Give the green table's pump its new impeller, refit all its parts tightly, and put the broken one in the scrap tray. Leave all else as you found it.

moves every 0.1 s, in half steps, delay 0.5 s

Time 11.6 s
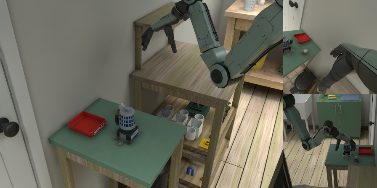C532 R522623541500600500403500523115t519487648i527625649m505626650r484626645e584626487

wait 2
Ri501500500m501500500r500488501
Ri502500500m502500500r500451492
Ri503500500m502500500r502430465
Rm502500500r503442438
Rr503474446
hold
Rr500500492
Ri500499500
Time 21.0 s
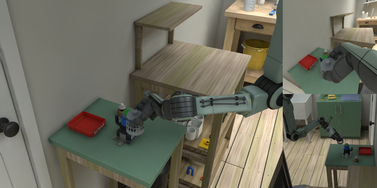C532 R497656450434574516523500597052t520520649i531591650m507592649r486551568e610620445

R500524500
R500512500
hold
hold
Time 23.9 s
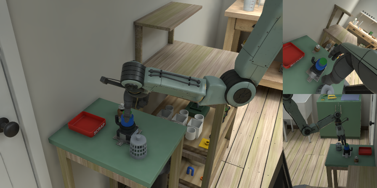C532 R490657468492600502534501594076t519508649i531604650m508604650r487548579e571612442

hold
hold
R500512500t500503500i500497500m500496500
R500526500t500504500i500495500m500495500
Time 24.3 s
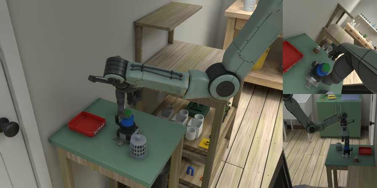C532 R487658473500600500536500593076t519508649i531604650m508604650r487548579e566610444

R500534500t500504500m500495500
R500536500t500504500i500495500m500495500
R500532500t500504500i500495500m500495500
R500526500t500504500i500495500m500495500
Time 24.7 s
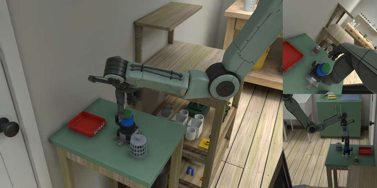C532 R487658473500600499536501593076t519508649i531604650m508604650r487548579e566610444

R502514498t500504500i500495500m500495500
R500504500t500504500i500495500m500495500
R500500500t500504500i500495500m500495500
Rt500504500i500495500m500495500
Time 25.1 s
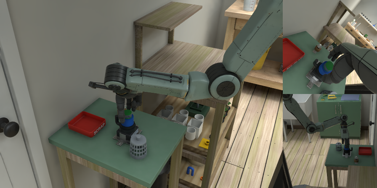C532 R487666473500600500536500593065t520513649i531598650m508597650r487548579e566610444

R500500500502498500500t500504500i500495500m500495500
Rt500504500i500495500m500495500
R500500500500496500500t500505500i500494500m500500499
Rt500510498i500495499m500495498
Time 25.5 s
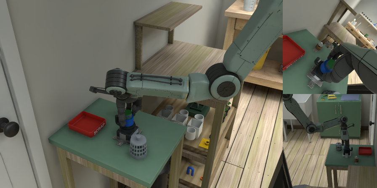C532 R487669473500600500536500593055t520518649i531592650m508591650r487548579e566611444

R498500498500498500500t502530492i498486496m499485495r500501497
R498500498500496500500t504548482i497476492m499476491r500500496
R500498500500490500500t505552479i497473491m499474489
R500498500500480500500t505552479i497471491m499472489r500500497
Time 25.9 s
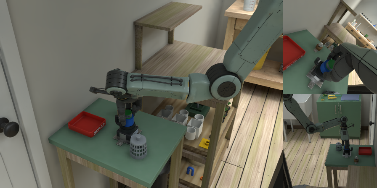C532 R487669473500600500535500594046t520522649i531587650m508586650r487548579e567611444

R500498500500464500500r500500497
R498498500500448500500r500500497
R498498500500432500500t502552478m501474489r500501497
R498500500500422502500r500501497
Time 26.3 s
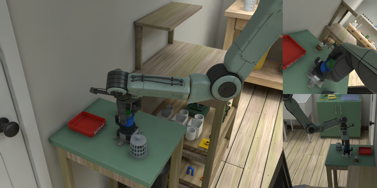C532 R487669473500600500532500595041t520525648i530585650m508585649r486549577e567611444

R498500500500422502500
R500498500500426502500i497472491r500501497
R500500500500432502500
R500500500502438500500
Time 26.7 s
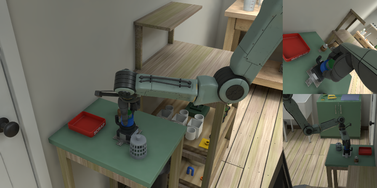C532 R487669473501600500507500600040t523525649i530585650m506584650r487549573e575614444

R500498498502440500500r500501499
R500500500500442502500
R500500500498444502500
R500498500500446500500
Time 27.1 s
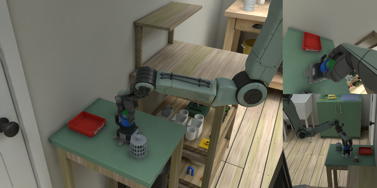C532 R487669473500600500450501587040t520525649i531584650m508584650r486550569e591618445

R500500500500446500500
R500500500500446500500
R500498498500446500500
R500500498500446500500
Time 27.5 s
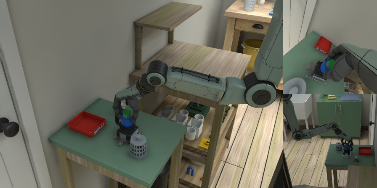C532 R487669473500600500413500550040t519525649i532584650m508584650r486551567e600619446

R500500500500444500500
R500500500500440500500
R500500500500438500500
R500500500498432500500
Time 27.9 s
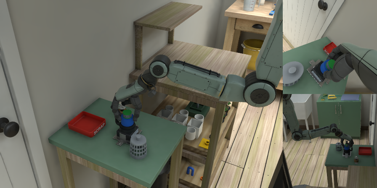C532 R487668473500600500401500510040t519525649i532584650m508584650r486551567e598619448

R500500500498426500500
R500500500500422498500
R500500500500418498500
R500500500500418498500
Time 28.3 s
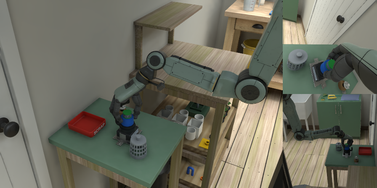C532 R487668473500600501404500472040t519525649i532584650m508584650r486551567e593618451

R500500500500428498500
R500500500498444498500
R500498500498464498500
R500498500500480498500t506553478
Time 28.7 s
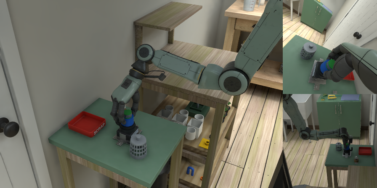C532 R487668473500600501440500420040t519525649i532584650m508584650r486551567e576613462

hold
hold
R500498500t505546483i496476493m499477491
R500496500500502500500t501520496i498490498m500490497
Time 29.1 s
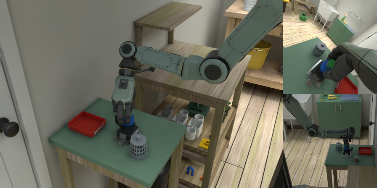C532 R487668473500600499484499401040t519525649i532584650m508584650r486551567e564606467

R500496500500504500500t500499500i501500500m500499500
Ri501500500m500501500
R500498500500502500500i500501500
R500498500500504500500t500501500
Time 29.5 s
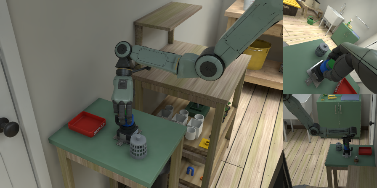C532 R487668473500600500490500400040t520525649i532584650m508584650r486551567e562606467

R500498500500508500500t500499500i499502500m500501500
R500498500500514500500t500495499i499506499m500505499r500499502
R500500500500528500500t500494499i499509499m500509499r500499506
R502500500500542500500t500497500i499506500m500506500r500497508
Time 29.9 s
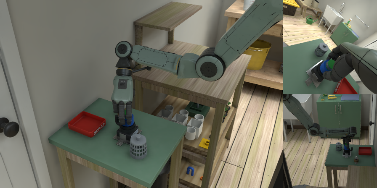C532 R487668472500600500488500401045t520522649i532586650m508586650r486551567e563606467

R502500500500558500500t500501500i500501500m500502500r500498508
R500500500500570500500i500498500m500499500r500499506
R502500500500578500500t500502500
R502500500502580502500r500500502
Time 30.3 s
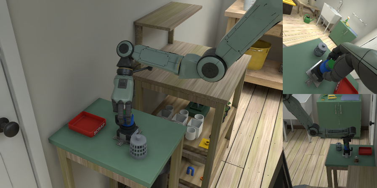C532 R487668473500600500479500402052t520519649i531591650m508590650r486551569e566608466

R500500498502576502500
R500500500500570502500
R500500500500566500500
R500500500502562500500
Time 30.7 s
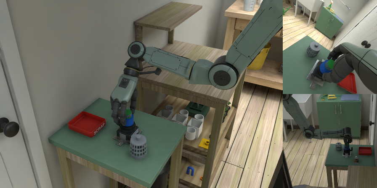C532 R487668473501600500443500418057t520518648i531594650m509594650r487548578e576613461

R500500500502558500500
R500500498502556500500
R500500498502556500500
R500502500502554500500
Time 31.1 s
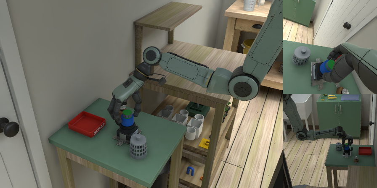C532 R487667473500600499405500469055t520519648i531593650m508593650r487548580e593618451

R498502500502554500500
R500500500500554500500
R500500500500554500500
R500502500500558500500
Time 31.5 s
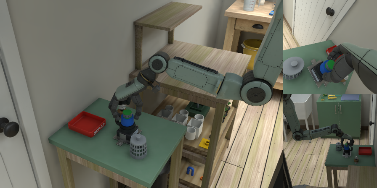C532 R487667473500600500400500509055t520519648i531593650m508593650r487548580e598619448

R500502500500560500500
R498500500500562500500
R498502498500566498500
R500502498500572498500
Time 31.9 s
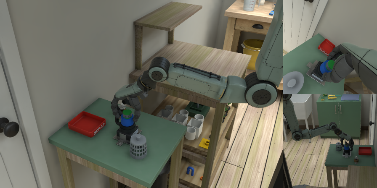C532 R487667473500600500416500554055t520519648i531593650m508593650r487548580e599619446

R500502500500578498500
R498502500500580498500
R498500500500572498500
R500500500498560498500
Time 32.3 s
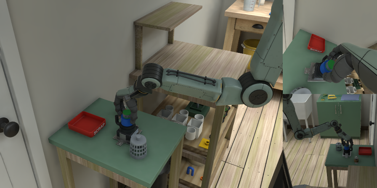C532 R487668473499600500444500583055t520519648i531593650m508593650r487548580e594619445

R502502500498544498500
R502500500498526498500
R500500498500512500500
hold
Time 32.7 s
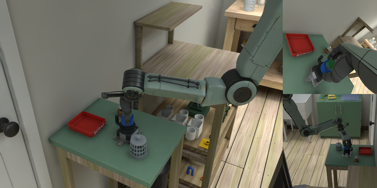C532 R487668473499600501506499600055t520519648i531593650m508593650r487548580e574614443

R500500500
hold
Rt499501500i500499500m500499500
R500500500498498500500t499504500i500496500m500495500
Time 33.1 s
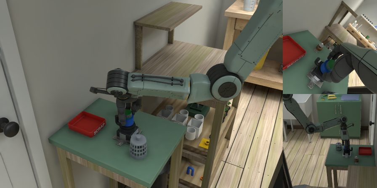C532 R487668473500600500535500594055t520519648i531593650m508593650r487548580e567611444

Rt500504500i500495500
R500500500498498498500t500504500i500495500m500495500
Rt500499500i500496500m500495500
R500500500500496500500i500496500m499500500
Rt500503500i500499500m500499500
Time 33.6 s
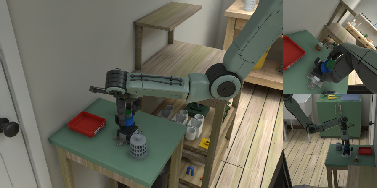C532 R487668473500600501535500594055t520519648i531593650m508593650r487548580e567611444

R500500498500490500500t501514498i499495499m500494498r500500498
R500500498500482500500t502523496i499491498m500489497r500500496
R500500500500466502500t502525494i499488497m499488496
R500500500500450502500t501525494i499486497m499486496r500500496
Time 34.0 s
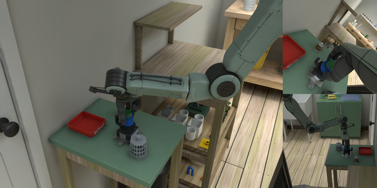C532 R487668473501600499534500594047t519522649i531587650m508588650r487548580e566611444

R500500500500434500500r500500497
R500500502500424500500r500500497
R500500500500424502500r500501497
R500500500500428502500
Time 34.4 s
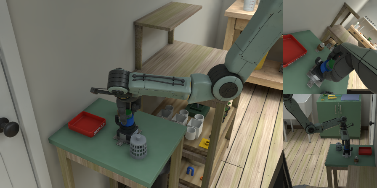C532 R487668473501600500526500597043t520524648i531586650m508587650r487548578e569612444

R500500500500432502500r500501497
R500500502500436502500
R500500502500440502500m500488496r500501497
R500500500498444502500
